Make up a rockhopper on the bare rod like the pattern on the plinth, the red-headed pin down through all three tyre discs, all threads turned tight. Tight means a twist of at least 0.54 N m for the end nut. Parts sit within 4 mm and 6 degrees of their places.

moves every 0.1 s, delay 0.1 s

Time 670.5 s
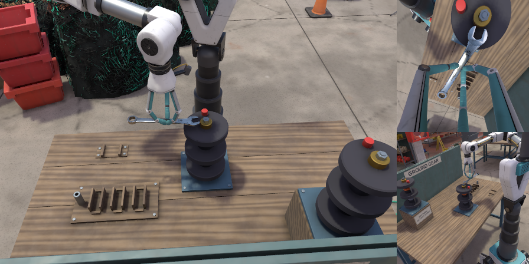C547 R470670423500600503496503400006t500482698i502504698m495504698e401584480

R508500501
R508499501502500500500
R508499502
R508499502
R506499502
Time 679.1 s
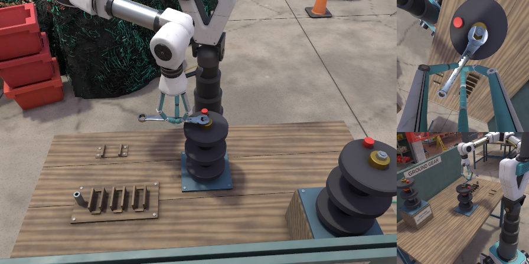C547 R477671425499599510494510401006t500482698i502504698m495504698e408584475

hold
hold
R500499501
R500499501
hold
R500499503500502500500
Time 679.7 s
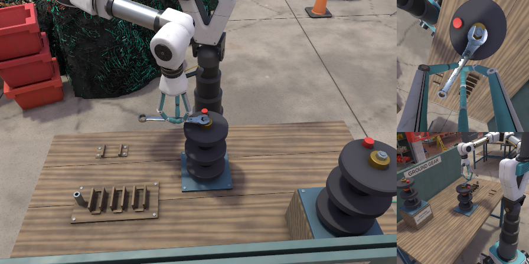C547 R478671425499599510494510401006t500482698i502504698m495504698e408585475

R500499506500507500500
R500498510500511500500
R501498514500514500500
R501498515500516500500
R502498516501517500500
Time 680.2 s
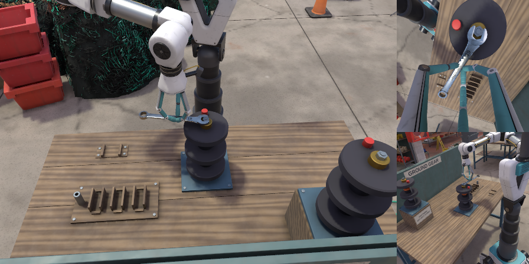C547 R477671428501599510482510402006t500482698i502504698m496504698e405584477

R502498516501517501500
R503499515501515501500
R503500511500512500500i469484483m531486484
Rt500515495
Rt500494505i500502502m501503503
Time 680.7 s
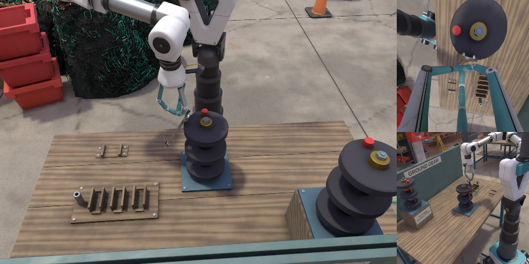C547 R478671433503599510460510409000t500493694i502500698m495499697e402582479

Rm502503502
Rt500496504m503502502
Rt500502501
Rt500504500
Rt500505500m503500499
